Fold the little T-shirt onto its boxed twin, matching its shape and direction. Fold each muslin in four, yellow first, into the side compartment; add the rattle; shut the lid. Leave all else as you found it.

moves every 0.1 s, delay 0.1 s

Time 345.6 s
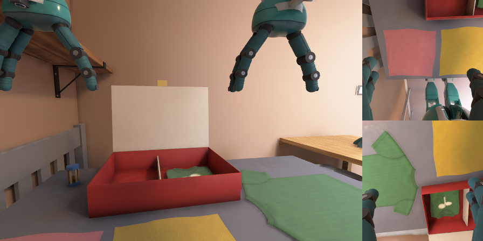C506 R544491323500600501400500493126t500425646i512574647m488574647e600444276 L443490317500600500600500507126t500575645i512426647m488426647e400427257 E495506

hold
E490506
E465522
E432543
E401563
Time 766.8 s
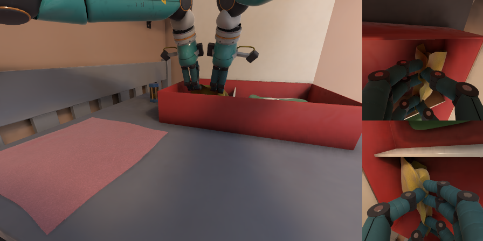C522 R529522380503589546467544417000t500496642i512509645m488506644e575457297 L511520385524589539524456586000t500506643i512493645m488494645e443477311 E508522

R497507490495499502500 L496507490495500502500
R497506491495499501500 L496507491495500502500
R497506491494500501500 L496506491494501502500
R497505491494500502500 L497506491494501502500
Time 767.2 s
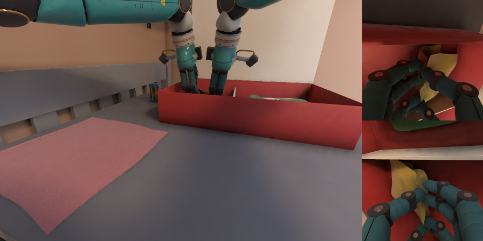C522 R528525375500593538467536413000t500496642i512509645m488506644e575458297 L509524380522593531526464590000t500506643i512493646m488494645e443477311 E508522

R497505491495499502500 L497506492495500502500
R498505491495499502500 L497505491495500501500
R498505491495499502500 L496505491495501502500
R497504492495499502500 L496504492495501502500
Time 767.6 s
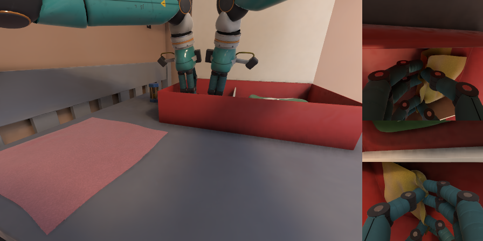C522 R527528371497595531467528410000t500496642i512509645m488506644e575459297 L508526376520595523527472592000t500506643i512493646m488494645e443478311 E508522

R497504492495499502500 L497504492495501502500
R497504491495500501500 L496504491495500502500
R497504491496500501500 L496504491495500502500
R497504491496499502500 L496504491495501501500
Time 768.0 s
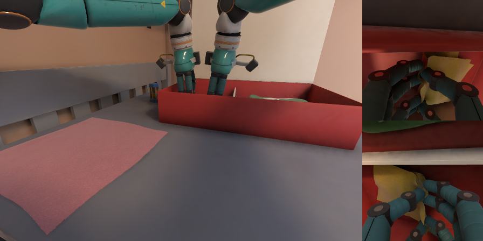C522 R525529368495597525467522408000t500496642i512509645m488506644e575460297 L507528373518597517528478593000t500506643i512493646m488494645e443478311 E508522

R498504490496499502500 L497504491496501501500
R497503490496499501500 L496503491496500502500
R497503491496500501500 L496502491496500502500
R497503491496500502500 L496502491496500501500
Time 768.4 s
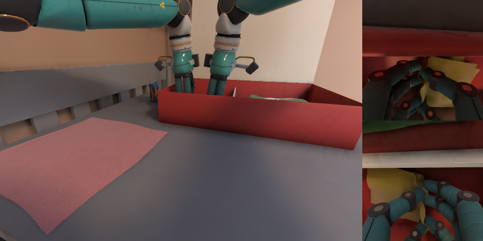C522 R524531364493598519468516407000t500496642i512509645m488506644e576461297 L505529369516598511529485594000t500506643i512493646m488494645e442479311 E508522

R497503491496500502500 L496503491496501501500
R498502492496499501500 L497502492496501501500
R498502492496499501500 L497502492496500501500t500483491
R498502492497500501500 L497502492497500501500
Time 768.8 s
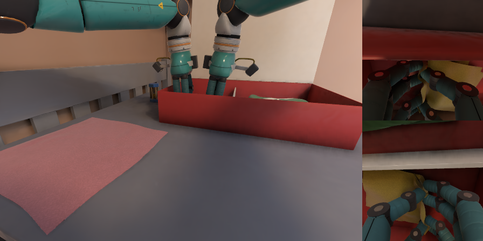C522 R523532359490599512468509406000t500496642i512509645m488506644e576462297 L504530364514599504531491595000t500506643i512493646m488494645e441479310 E508522

R499501495498500500500 L497501495498500501500
R500500498499500500500
R500500500
L500500501
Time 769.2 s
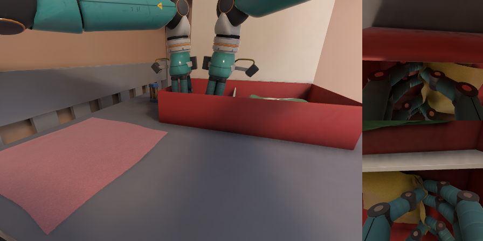C522 R522532358490599511468507406000t500496642i512509645m488506644e577462297 L503531363514599503531493595000t500506643i512492646m488494645e441480310 E508522

hold
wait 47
R500500499499500500500t500513493i500487494m500490495 L499500500499500500500t500485492i500513494m500513494
R500500499497499501500t500503498i500495498m500497499 L499500499498500501500t500495498i500505498m500504498
R500501499497499501500t500493503i500502501m500504502 L499500499498500501500t500505501i500497500m500496500
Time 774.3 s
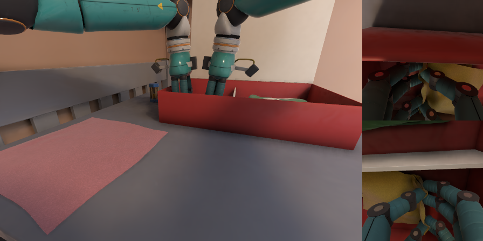C522 R522532358490599509468505405000t500495642i512509645m488506644e576463297 L503531363513599501531495595000t500506643i512492646m488494645e442479310 E508522

R500501499497500501500t500489503i500506501m500509502 L500500499498501501500t500509502i500494501m500492501
R499500498497500501500t500487503i500508501m500510502 L500500499497501501500t500512502i500491501m500490501
R499499499497500501500t500492501i500506501 L501499499497500501500t500508502i500494501m500493501
R500500499498499501500t500495500i500505500m500505500 L500499499497500501500t500506501i500494501m500494501
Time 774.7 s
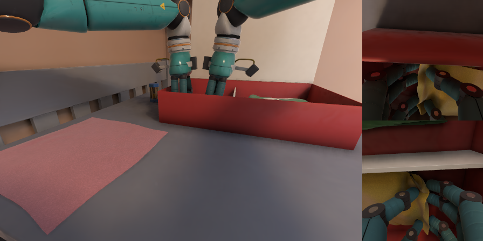C522 R522532357488599504468500405015t500483645i512515646m488515647e575463297 L503531362512599497531499595014t500516645i512485647m488485646e444479311 E508522

R499500499498499501500t500498500i500503500 L500500498497500501500i500497500
R500498498497500501500 L500499498497501501500m500498500
R500496497496500501500 L500497498497501501500
R500494498497499501500 L500494498497500501500
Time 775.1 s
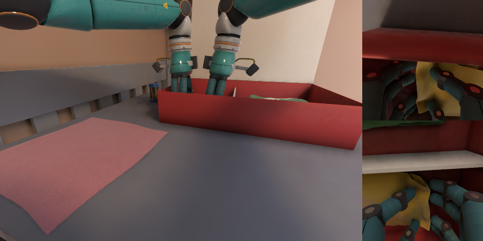C522 R522532356487599500469496405020t500481645i512518646m488518646e574464297 L503530361510599492532504595020t500519646i512482647m488482647e446478311 E508522

R499491499497499501500 L500491499498500501500
R499486499 L501486500
R500483500501500500500 L500483500
R501480500503501499500 L500480501502500499500
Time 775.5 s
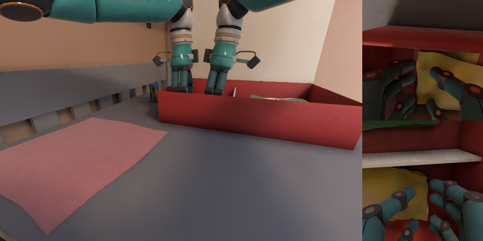C522 R522525356486599499470495405020t500481645i512518646m488518646e574461297 L503524361510599491532506594020t500519646i512482647m488482647e448475311 E508522

R501479501504501498500 L500479502504499498500
R502479504505501498500 L501479503505499498500
R502479506506501498500 L502479506506499498500
R504479508507501498500 L503479509507499498500
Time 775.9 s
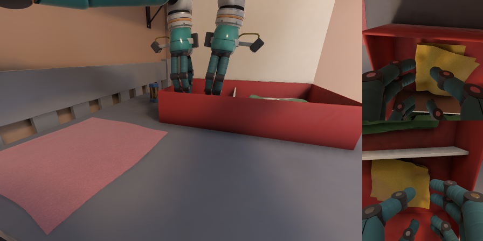C522 R523516358489599507468503405020t500481645i512518646m488518646e576455296 L503514363512599500531497595020t500519646i512482647m488482647e444471312 E508522

R505480510507501497500e502483497 L503480511507499498500
R505481510507501497500 L503481511507499497500
R505482510507501498500 L503482510507499497500
R505484509507501498500 L503483510507500497500
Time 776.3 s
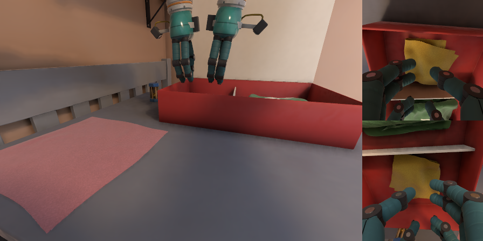C521 R526511359493598517464513407020t500481645i512518646m488518646e577451291 L506509365516598509532487594020t500519646i512482647m488482647e443469312 E508522

R504486507507501497500 L502486508507500498500
R504487507507500497500 L501488508507499498500
R504489506506500498500 L501489508506499498500
R504491505505501499500 L502491506505499498500
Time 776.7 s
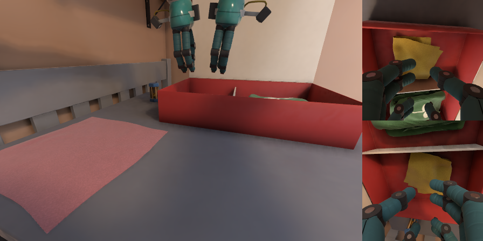C521 R528505362497596526465523409020t500481645i512518646m488518646e578447290 L507504369519597518531477592020t500519646i512482647m488482647e441467312 E508522

R504492505505501498500 L502491506505499498500
R503493505504501498500 L501493505505500498500
R502495504503501499500 L500495504504500499500
R502497502502500499500 L500497503
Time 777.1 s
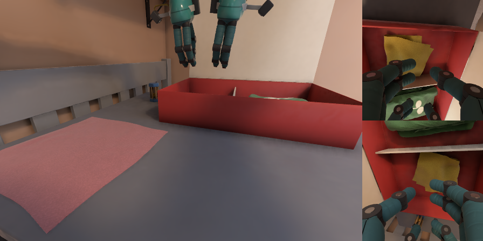C521 R529502364499595532464530412020t500481645i512518646m488518646e578446289 L507500371521594525529469591020t500519646i512482647m488482647e439466312 E508522

hold
hold
hold
B500500499
B501501489
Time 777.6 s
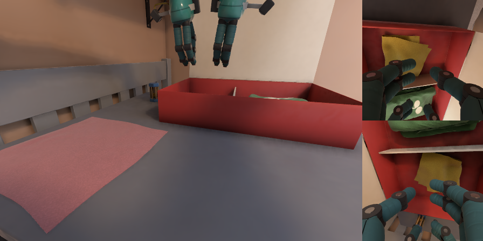C521 R530502364500595533464530412020t500481645i512518646m488518646e579445289 L508500371521594525530469590020t500519646i512482647m488482647e440466312 E508522

B504503472
B507505454
B508506444
B508506442
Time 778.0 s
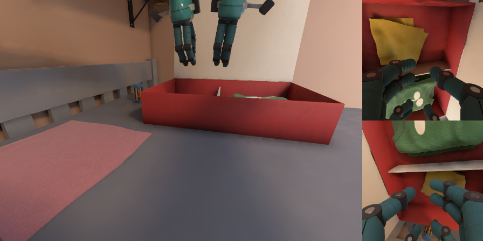C522 R535502365501595533462530413020t500481645i512518646m488518646e582445288 L513500373522595524532469590020t500519646i512482647m488482647e443466315 E508522

B508505448
B506504461
B503502479
hold
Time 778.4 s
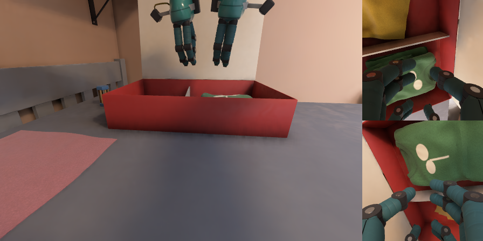C522 R529503366500595533464530412020t500481645i512518646m488518646e577446290 L507501373521595525530470590020t500519646i512482647m488482647e438467313 E508522

hold
hold
R500500501
hold
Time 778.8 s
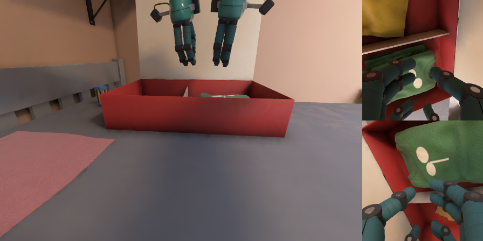C522 R527503366499595533465530411020t500481645i512518646m488518646e576447291 L505501373521594525529469591020t500519646i512482647m488482647e437467312 E508522

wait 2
L499500500
L496500500500499500500 B500500498
L492500500 B500500494
L488500501500498500500 B500500490
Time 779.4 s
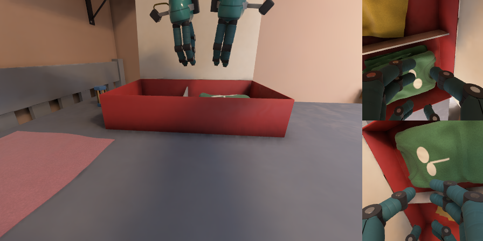C522 R527503366500595533465530412020t500481645i512518646m488518646e577446290 L504501373521594525528469591020t500519646i512482647m488482647e436467313 E508522

L484500501500497500500 B500500486
L480500501500497500500 B500500483
L478500500500496500500 B500500481
L476500500500496500500 B500500480
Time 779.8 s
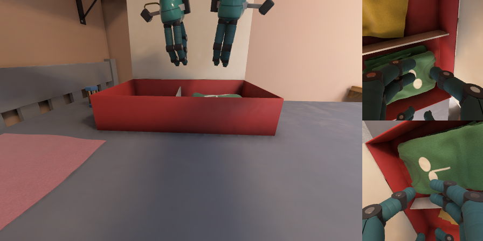C522 R532500365500595533463530412020t500481645i512518646m488518646e580443289 L500498373520594526525469592020t500519646i512482647m488482647e433465313 E508522

L475500499500496500500 B500500479
L474500499500496500500 B500500478
L475500499500496500500 B500500479
L477500498499496500500 B500500481
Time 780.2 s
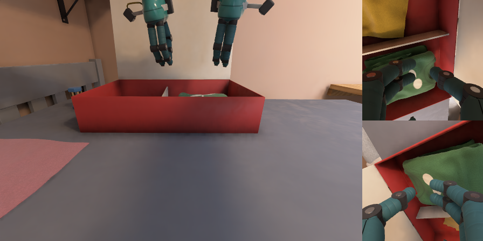C522 R531500363500595533464530412020t500481645i512518646m488518646e580444287 L489498371518594528520469593020t500519646i512482647m488482647e423466310 E508522

L480500498499496500500 B500500483
L483500499500497500500 B500500485
L486500499500498500500 B500500488
L491500499 B500500492
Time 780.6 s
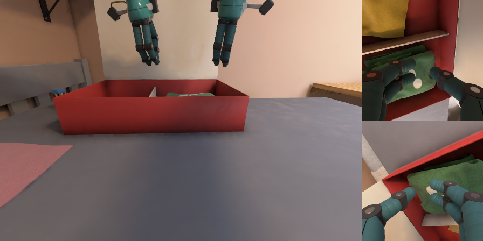C522 R530503366500595533464530412020t500481645i512518646m488518646e579446290 L480501372517594528514469594020t500519646i512482647m488482647e417469309 E508522

L495500499500499500500 B500500496
hold
L500500500
hold
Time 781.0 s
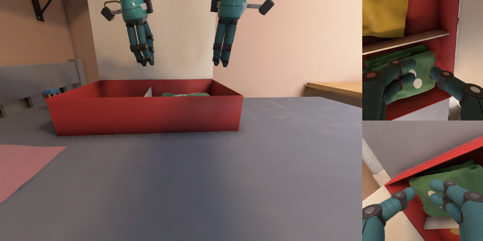C522 R528503366499595533465530411020t500481645i512518646m488518646e578446291 L477501372516594529512469594020t500519646i512482647m488482647e414469308 E508522

hold
L494500500499500501500t500505500i500495500m500495500
L487501500498500501500
L482502500497501502500
L481503500496501502500
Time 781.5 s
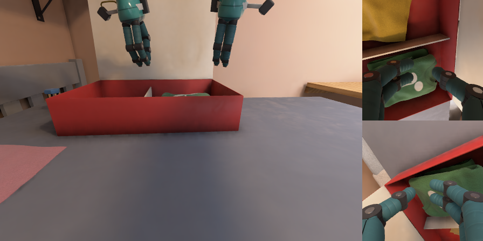C522 R529503366499595533465530411020t500481645i512518646m488518646e578446291 L472501372515595526513472595028t500524646i512478647m488478647e412468307 E508522

L480504500495501502500
L479506500495501503500
L479508501495501503500
L479510501495501503500
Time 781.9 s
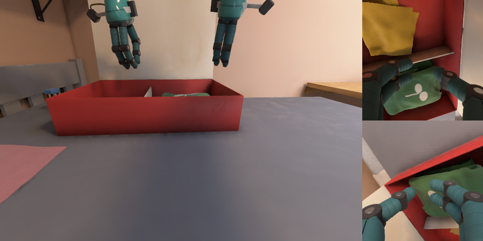C522 R529503366499595533465530411020t500481645i512518646m488518646e578446291 L462504372511598518516480597030t500524646i512477647m488477647e410468306 E508522

L481511501494501503500
L484512501494501504500
L486514501494502504500
L487516502494502503500
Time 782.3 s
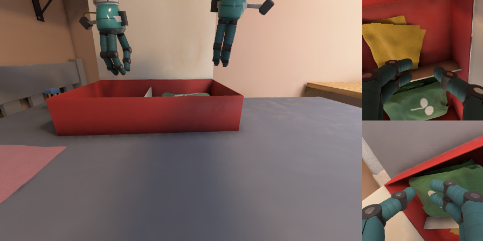C522 R529503366499595533465530411020t500481645i512518646m488518646e578446291 L455510372507599509519490598030t500524646i512477647m488477647e411469306 E508522

L487520504494501503500
L489523505495501503500
L492524505495502503500
L494524504495502503500
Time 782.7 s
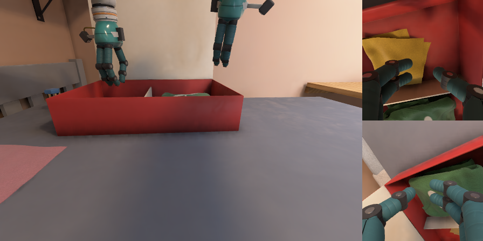C522 R529503366499595533465530411020t500481645i512518646m488518646e578446291 L451519374503600501521498598030t500524646i512477647m488477647e415472308 E508522

L497522503496501502500
L499520503496501502500
L500519502496500502500
L501516501497500502500
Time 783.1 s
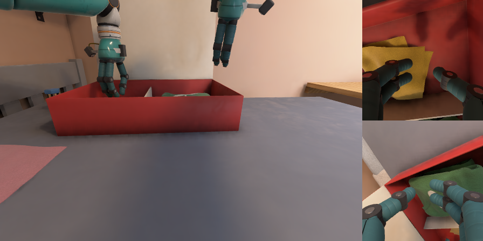C522 R529503366499595533465530411020t500481645i512518646m488518646e578446291 L450528375500600494522505597030t500524646i512477647m488477647e421475309 E508522

L500514501498500502500
L499512501498500502500
L500507500
L500502500
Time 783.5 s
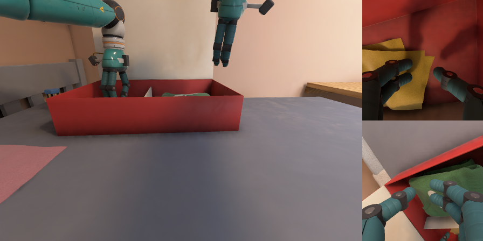C522 R529503366499595533465530411020t500481645i512518646m488518646e578446291 L450533375498600492522509597030t500524646i512477647m488477647e425476310 E508522

hold
L500500500
hold
L500502499
L500504497
L499505496
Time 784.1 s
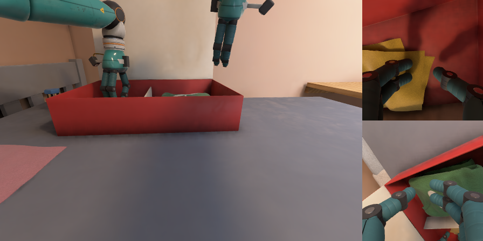C522 R529503366499595533465530411020t500481645i512518646m488518646e578446291 L450533374498600492522509597030t500524646i512477647m488477647e424477310 E508522

L499505495
L499505496
L499504497
L500503498
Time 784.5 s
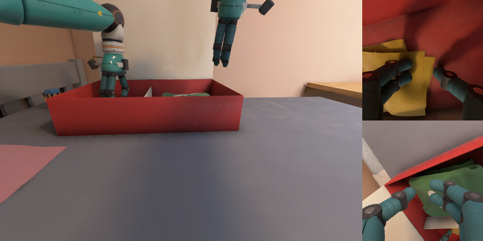C522 R529503366499595533465530411020t500481645i512518646m488518646e578446291 L450535373498600492522508597030t500524646i512477647m488477646e421478309 E508522

hold
hold
L499502499499500500500
hold
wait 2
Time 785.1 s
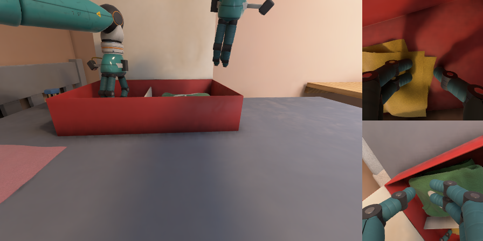C522 R529503366499595533465530411020t500481645i512518646m488518646e578446291 L450535373498600492522508597030t500524645i512477647m488477647e421478309 E508522

L500503499
hold
Lt500499500
hold
L499504499
Li500501500
Lt500496499i500503499m500503499
Lt500492497i500506498m500506498
L499503498t500486495i500511497m500510497
Lt500482493i500514496m500513496
L500501499t500489497i500509498m500509498
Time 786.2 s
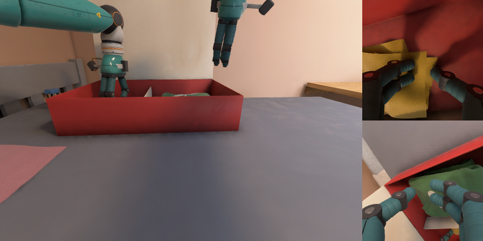C522 R529503366499595533465530411020t500481645i512518646m488518646e578446291 L450536372498600492522509597013t500515642i512485645m488484644e420479309 E508522

L500502500t500497500i500504499m500504500
L500502500t500503503i500499501m500500501
L500503500t500504503i500498502m500499502
Lt500504503i500497502m500498502
Lt500504502i500497502m500497502
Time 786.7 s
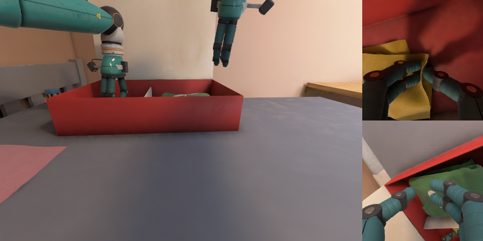C522 R529503366499595533465530411020t500481645i512518646m488518646e578446291 L450536372498600491522509597004t500511643i512489645m488489644e421479309 E508522

Lt500504502m500497502
Lt500504502
Lt500505502i500496501m500496502
L500503499t500507503i500494502m500494502
Lt500509503i500493502m500493502
Lt500509503i500494502m500493502
Lt500509503i500495501m500494502
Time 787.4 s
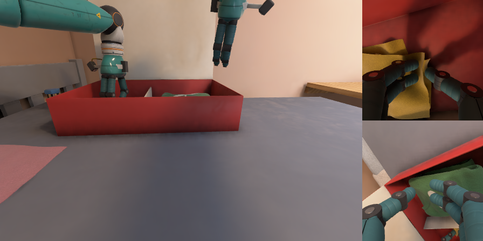C522 R529503366499595533465530411020t500481645i512518646m488518646e578446291 L450536372498600492522509597012t500514644i512484646m488484646e420479309 E508522

L499504500t500510502i500495500m500495501
Lt500510503i500496500m500496501
L499503500i500499500m500498501
Lt500502502i500502500m500502500
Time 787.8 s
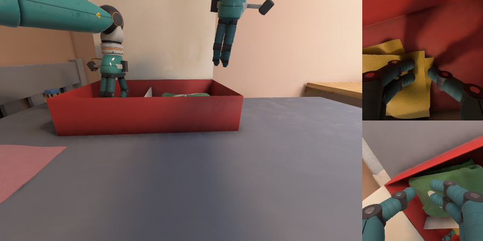C522 R529503366499595533465530411020t500481645i512518646m488518646e578446291 L450536372498600492522509597019t500517644i512480647m488481647e420479309 E508522

Lt500495499i500507498m500507498
Lt500489496i500511496m500511496
Lt500487495i500512496m500512496
L500502499
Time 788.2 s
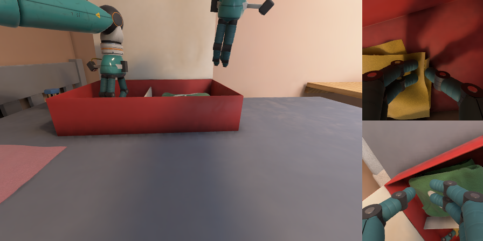C522 R529503366499595533465530411020t500481645i512518646m488518646e578446291 L449536372498600491522509597001t500508641i512490643m488489644e420479309 E508522

L500501499t500496499i500504500m500504499
L500502499t500501501i500500501m500501500
L500502500t500502502i500499501m500499501
L500502500t500503503i500498502m500498502
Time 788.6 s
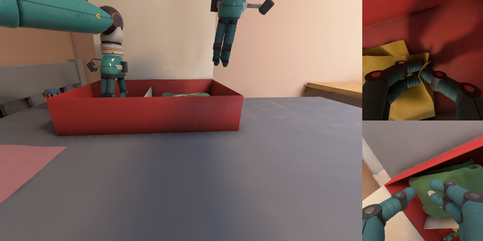C522 R529502366499595533465530411020t500481645i512518646m488518646e578446291 L450536372498600491522509597000t500507642i512491645m488491644e420479309 E508522

L500503500t500504503i500497502m500497502
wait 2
Lt500505502m500498502
L500503500t500506502m500497502
L500503499t500506503i500497502
hold
L499503499t500500501i500501500m500500501
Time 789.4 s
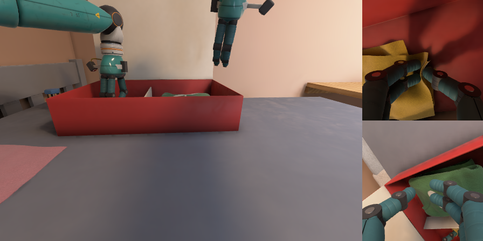C522 R529503366499595533465530411020t500481645i512518646m488518646e578446291 L449536371498600492522509597002t500509644i512489646m488490645e419479309 E508522

Lt500495498i500505498m500504499
Lt500492497i500507497m500506498
L500503499t500492497i500507498m500507498
Lt500491496i500507497m500508497
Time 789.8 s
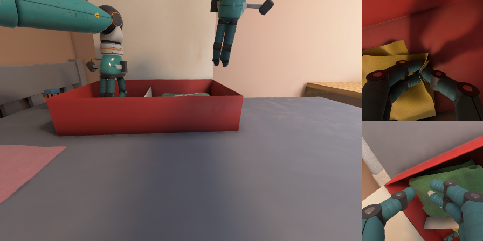C522 R529502366499595533465530411020t500481645i512518646m488518646e578446291 L449536371498600491522509597000t500506643i512492645m488492645e419479309 E508522

Lt500489494i500510496m500510496
Lt500484491i500514494m500513494
Lt500483491m500514494
L500503499
